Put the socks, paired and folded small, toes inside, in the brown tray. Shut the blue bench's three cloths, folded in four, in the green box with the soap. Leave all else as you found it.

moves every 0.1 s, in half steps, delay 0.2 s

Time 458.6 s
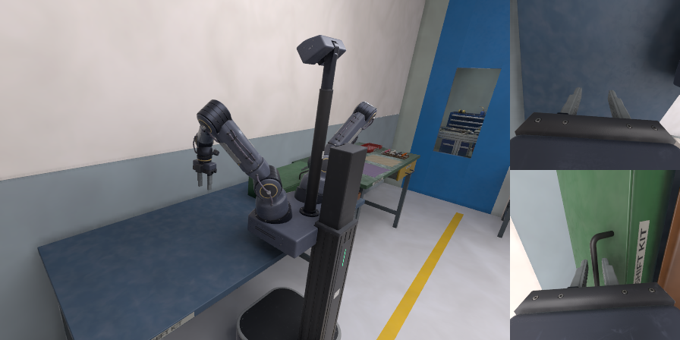C519 R581646654442557558540582460026e637541595 L443635548500600500582500443050e463539482

R522486480
R524480474
R524476473
R521476476e455468482
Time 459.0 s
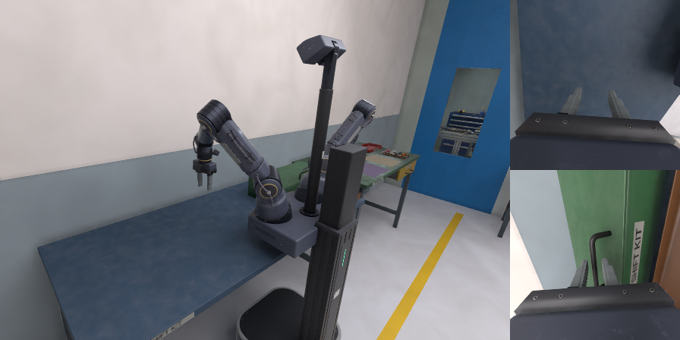C519 R583644651442557558540582460026e633538593 L443635548500600500582500443050e463539482

R517476483e456472487
R512472489500500500508e441470498 L501498498500500500505
R505470498499500497500 L501496496
R501466503498500495516 L503494492500500500509
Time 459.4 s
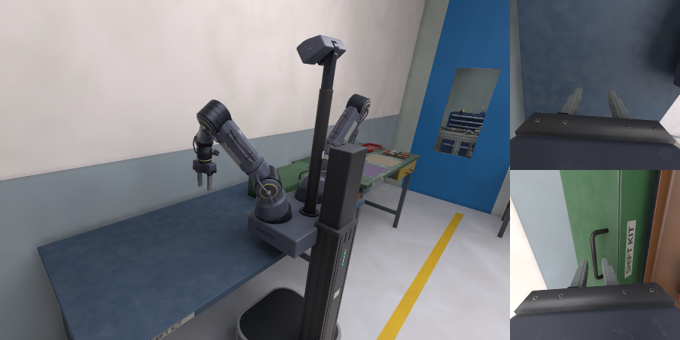C519 R588639647442557558540582459026e623531590 L443635548500600500582500443050e463540482

R501462504496500494500 L506490489
R502458505492500493508 L507486487500500500513
R501454509489500490500 L509484486
R500452511489500488507 L510484482500500500504
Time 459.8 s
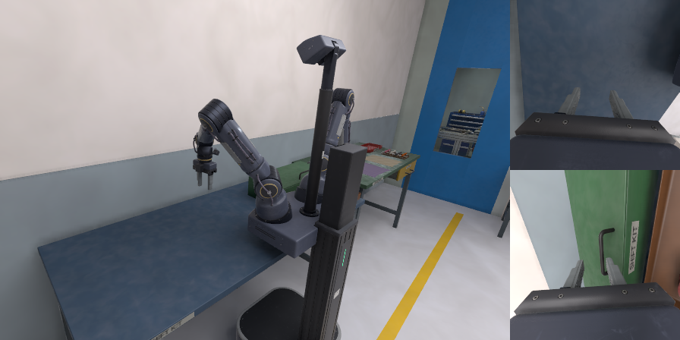C519 R589632647444560557543580458042e601524594 L444633547500600500582500443059e465538481

R500450511489500488500 L509480480
R502450511488500487508 L512478479500500500505
R502452511488500487500 L512480479
R502456511489500488508 L510482482500500500504
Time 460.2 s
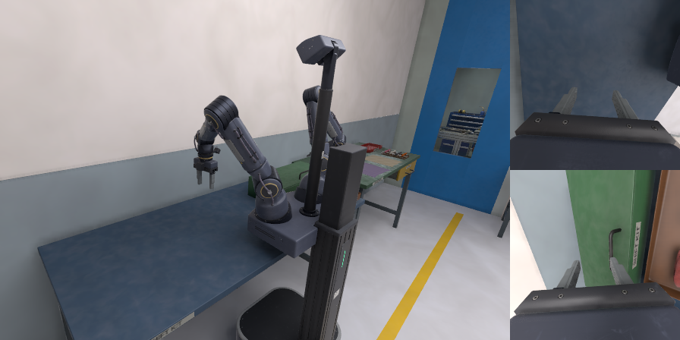C519 R588623649449569551549572451057e568526599 L445630544500600500582500443067e471535479

R500458511489500488500 L510482484
R501464509491500490507 L510484484500500500504
R502470507492500493500 L509486486
R502480505493500495500 L506490489
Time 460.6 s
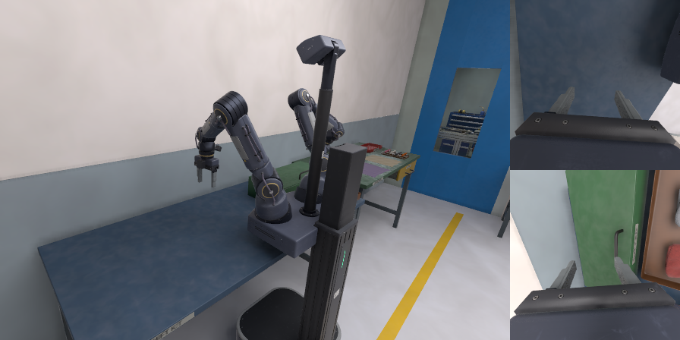C519 R588614651456578544555562445073e552530597 L447626540500600500582500443076e478531478

R501490503497500497500
hold
hold
hold
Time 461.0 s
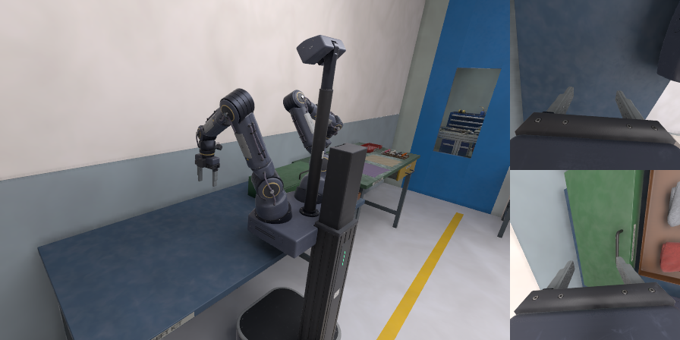C519 R588610652460582540558557442080e547533596 L448625538500600500582500443080e483529479

hold
hold
R504500499
hold
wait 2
